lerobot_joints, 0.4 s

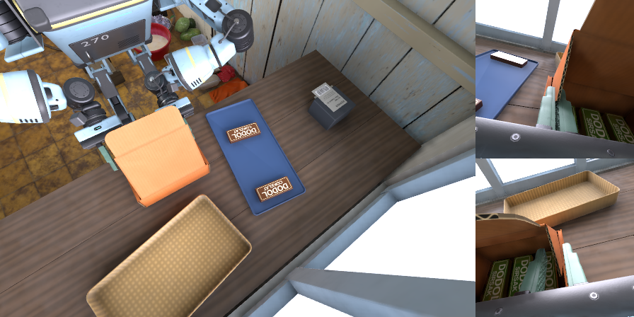R joints 145 38 -120 130 -153 77 109, 579 -158 136, 88 0 -47, 0 -100 1, 24. L joints 121 21 -111 118 -2 -96 110, 587 51 102, 99 -1 -17, -1 -100 1, 2. Torso joints 278. Base. Camera 946 -55 764, -30 27 -91, 55 84 7
{"right_j1.pos": 145.3, "right_j2.pos": 38.2, "right_j3.pos": -120.4, "right_j4.pos": 129.7, "right_j5.pos": -153.3, "right_j6.pos": 76.9, "right_j7.pos": 109.3, "right_grip.pos": 22, "left_j1.pos": 120.9, "left_j2.pos": 20.6, "left_j3.pos": -111.2, "left_j4.pos": 117.9, "left_j5.pos": -2.3, "left_j6.pos": -96.2, "left_j7.pos": 110.0, "left_grip.pos": 2, "t1.pos": 277.6, "forward.pos": 0.0, "left.pos": 0.0, "turn_left.pos": 0.0}

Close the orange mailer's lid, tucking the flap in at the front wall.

{"right_j1.pos": 148.7, "right_j2.pos": 48.1, "right_j3.pos": -116.6, "right_j4.pos": 135.0, "right_j5.pos": -144.3, "right_j6.pos": 70.4, "right_j7.pos": 91.6, "right_grip.pos": 22, "left_j1.pos": 120.9, "left_j2.pos": 20.5, "left_j3.pos": -111.0, "left_j4.pos": 117.6, "left_j5.pos": -1.5, "left_j6.pos": -96.3, "left_j7.pos": 109.7, "left_grip.pos": 3, "t1.pos": 277.1, "forward.pos": 0.0, "left.pos": 0.0, "turn_left.pos": 0.0}
